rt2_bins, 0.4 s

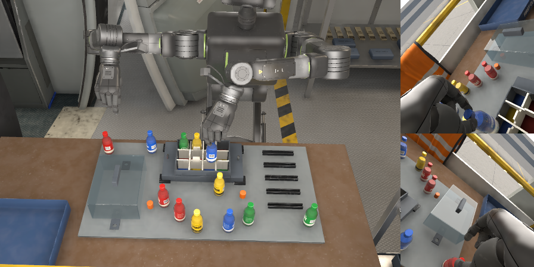R 400 -429 213, 6 0 -100, 100 0 6, 20, tips 15 23 125, 15 71 125, 6 44 75, -10 40 66, -22 39 60. L 519 -120 192, 5 -3 -100, -86 50 -6, 2, tips 15 -35 124, 16 -59 125, 7 -45 63, -10 -43 56, -22 -41 51. Base. Camera 1336 -132 1087, -69 -2 -73, -3 100 0

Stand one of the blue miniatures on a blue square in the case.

0 128 128 128 128 128 128 203 128 128 128 128 128 128 128 128 128 128 128 128 128 128 128 125 125 125 128 128 128 255 128 128 128 128 128 128 128 128 128 128 128 128 128 128 128 128 128 128
